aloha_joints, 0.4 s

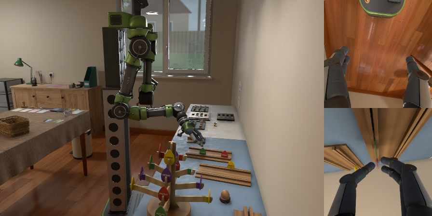R joints -7 -25 119 -51 -77 -48, 432 -289 869, 66 -12 -74, 23 97 5, 13, tips 0 -16 146, 12 14 146, -12 14 146. L joints 88 -27 133 -41 -103 -99, 16 422 887, 0 0 -100, -100 0 0, 126, tips 0 75 145, 12 -74 147, -12 -74 147. Torso joints 665. Base. Camera 273 -1616 1404, -5 97 -24, 100 5 0
[1.537, -0.476, 2.314, -0.721, -1.796, -1.720, 1.00, 0.000, 0.075, 0.145, 0.012, -0.074, 0.147, -0.012, -0.074, 0.147, -0.129, -0.430, 2.074, -0.891, -1.351, -0.839, 0.10, 0.000, -0.016, 0.146, 0.012, 0.014, 0.146, -0.012, 0.014, 0.146, 0.665, 0.000, 0.000, 0.000]

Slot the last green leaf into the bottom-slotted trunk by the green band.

[1.537, -0.476, 2.314, -0.721, -1.796, -1.720, 1.00, 0.000, 0.075, 0.145, 0.012, -0.074, 0.147, -0.012, -0.074, 0.147, -0.123, -0.423, 1.961, -0.912, -1.281, -0.757, 0.03, 0.000, -0.011, 0.146, 0.012, 0.011, 0.147, -0.012, 0.011, 0.147, 0.665, 0.000, 0.000, 0.000]
